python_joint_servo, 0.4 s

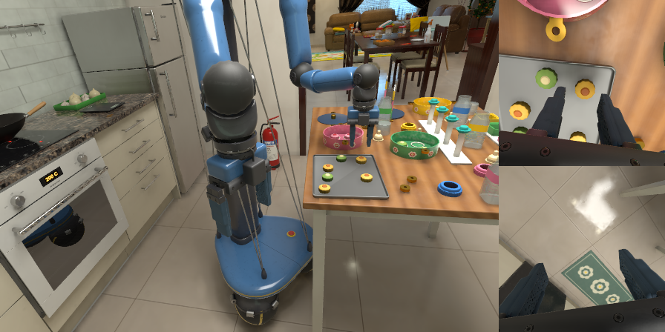R joints 37 29 85 0 -114 -37, 491 -525 201, 0 0 -100, 0 100 0, 94. L joints -18 3 100 0 -103 -44, 433 99 78, 0 0 -100, 88 47 0, 43. Torso joints 803. Base. Camera 800 -799 519, -63 61 -48, 73 68 -10
right.servo_j([0.645, 0.510, 1.481, -0.001, -1.991, -0.645])
right.gripper.move(0.094)
left.servo_j([-0.321, 0.044, 1.752, -0.004, -1.795, -0.766])
left.gripper.move(0.043)
torso.move(0.803)
base.move(0.000, 0.000, 0.000)

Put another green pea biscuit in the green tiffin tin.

right.servo_j([0.644, 0.511, 1.478, -0.001, -1.990, -0.644])
left.servo_j([-0.444, -0.056, 1.798, -0.001, -1.741, -0.794])
